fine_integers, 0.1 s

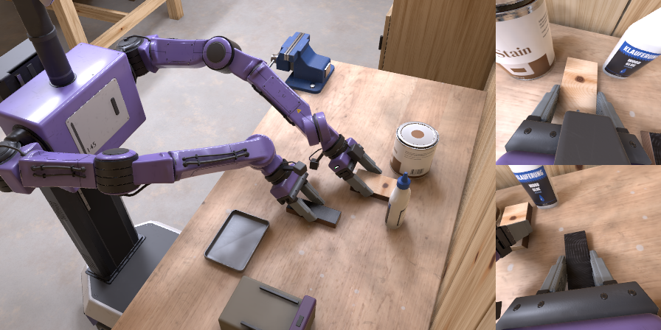R 720 66 23, 71 -1 -71, -1 -100 0, 44. L 823 215 21, 77 0 -64, 0 -100 0, 69. Camera 965 -623 949, -37 59 -72, 89 45 -8
71999,6604,2260,28984,-70,12025,4393,82301,21453,2051,-28481,32,-13255,6945

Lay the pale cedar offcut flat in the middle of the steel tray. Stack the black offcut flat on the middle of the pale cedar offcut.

71992,6552,5302,28981,-80,12047,3402,82236,21424,5120,-28472,55,-13252,5925
